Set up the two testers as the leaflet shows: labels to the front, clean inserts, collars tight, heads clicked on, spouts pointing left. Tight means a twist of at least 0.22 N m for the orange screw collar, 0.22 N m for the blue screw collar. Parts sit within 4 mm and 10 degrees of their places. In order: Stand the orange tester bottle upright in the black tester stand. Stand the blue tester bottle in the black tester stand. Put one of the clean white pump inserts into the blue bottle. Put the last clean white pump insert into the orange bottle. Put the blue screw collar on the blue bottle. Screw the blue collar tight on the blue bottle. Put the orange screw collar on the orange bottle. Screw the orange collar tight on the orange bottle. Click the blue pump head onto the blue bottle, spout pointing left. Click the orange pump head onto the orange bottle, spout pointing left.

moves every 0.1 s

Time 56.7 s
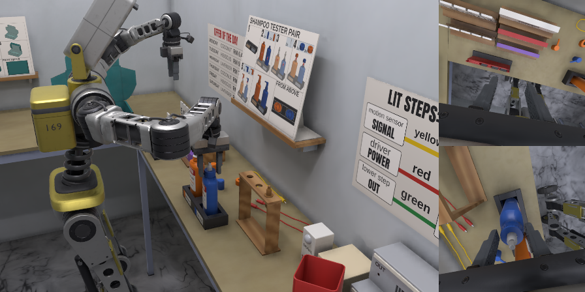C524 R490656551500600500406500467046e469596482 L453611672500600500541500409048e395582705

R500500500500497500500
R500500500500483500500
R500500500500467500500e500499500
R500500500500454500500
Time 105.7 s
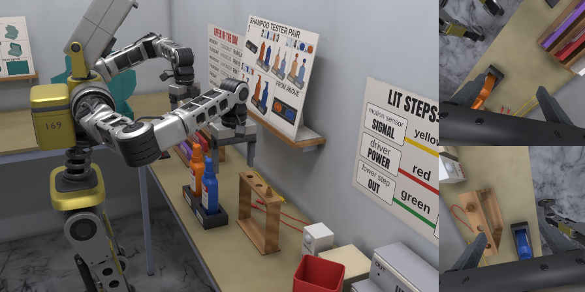C524 R507633515500600500407500463090e454593469 L468633613500600500565500576090e435580677

hold
hold
hold
hold
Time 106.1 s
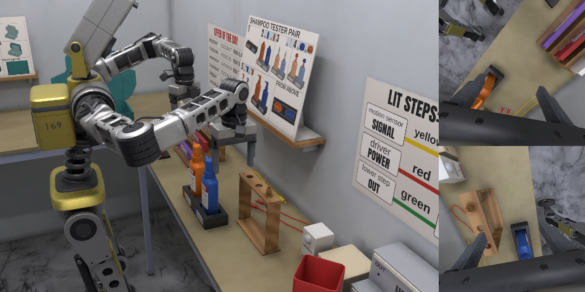C524 R507633515500600500407500463090e454593469 L468633613500600500565500576090e435580677

done
